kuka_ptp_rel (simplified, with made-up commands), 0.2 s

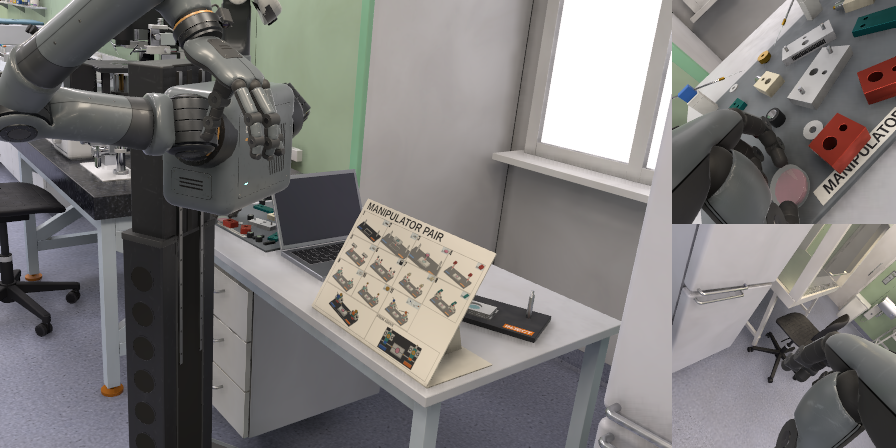R joints 107 142 -74 112 -72 87 -173, 338 -446 532, 0 0 -100, 98 -19 0, 96, tips 17 -13 122, 29 106 123, 6 107 125, -18 107 121. L joints -48 21 106 42 74 -78 -85, -357 597 14, 0 -1 -100, -61 -79 1, 19, tips 17 -21 108, 26 -70 108, 6 -44 73, -13 -40 65. Torso joints 680. Base. Camera 813 -1224 715, -37 88 -31, 91 41 7

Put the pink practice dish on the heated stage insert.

L: PTP_REL {A1 0.05, A2 -1.00, A3 0.09, A4 2.48, A5 -0.20, A6 -0.65, A7 1.40}
L: GRIP(3.6)
L: SET_thumb({thumb_x 0.0, thumb_y -1.2, thumb_z -0.9})
L: SET_index({index_x -0.5, index_y 1.3, index_z -0.3})
L: SET_middle({middle_x 0.0, middle_y -0.1, middle_z -1.5})
